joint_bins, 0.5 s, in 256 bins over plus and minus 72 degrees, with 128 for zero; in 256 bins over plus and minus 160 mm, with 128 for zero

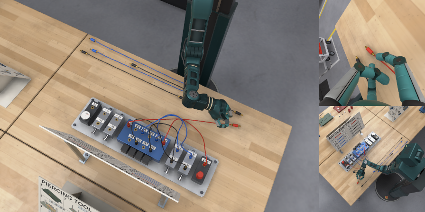R joints -21 10 91 78 -90 96, 358 320 52, -14 60 -79, 33 -72 -61, 30, tips 0 29 106, 17 10 152, -17 10 152. Torso joints 690. Base. Camera 975 245 1233, -40 -19 -90, -46 89 2

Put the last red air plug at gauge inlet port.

126 129 121 133 133 130 51 128 128 128 128 128 128 128 128 128 128 128 128 128
